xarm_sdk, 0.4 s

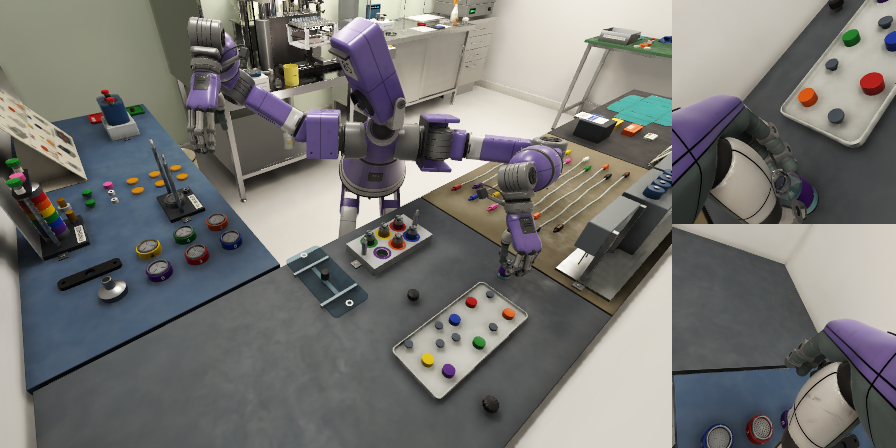R 402 -418 307, 0 0 -100, 100 0 0, 96, tips 15 -12 123, 21 106 124, 4 106 125, -13 107 122. L 528 314 42, 0 -1 -100, -97 -23 0, 25, tips 15 -26 125, 24 -66 126, 6 -66 125, -10 -40 66. Base. Camera 1146 -97 672, -77 -3 -64, -5 100 1
right.set_servo_cartesian([402.0, -417.9, 307.0, 180.0, 0.0, 90.0])
right.set_gripper_position(850)
right.move_thumb(14.9, -12.0, 123.1)
right.move_index(21.1, 105.6, 124.2)
right.move_middle(3.9, 106.3, 125.3)
right.move_ring(-12.6, 106.7, 121.6)
left.set_servo_cartesian([527.8, 314.2, 41.7, -180.0, -0.4, -76.7])
left.set_gripper_position(222)
left.move_thumb(15.0, -25.9, 125.0)
left.move_index(23.9, -65.5, 125.8)
left.move_middle(5.8, -66.4, 125.4)
left.move_ring(-9.8, -40.0, 65.8)
base.move(0.0, 0.0, 0.0)

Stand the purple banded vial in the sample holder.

right.set_servo_cartesian([402.2, -417.9, 307.0, 180.0, 0.0, 90.0])
left.set_servo_cartesian([526.3, 296.8, 67.0, -180.0, -0.4, -76.7])
left.set_gripper_position(67)
left.move_thumb(17.0, -46.1, 118.8)
left.move_index(22.9, -57.7, 122.5)
left.move_middle(5.8, -59.7, 122.0)
left.move_ring(-9.9, -40.4, 61.7)
base.move(0.1, 0.0, 0.0)
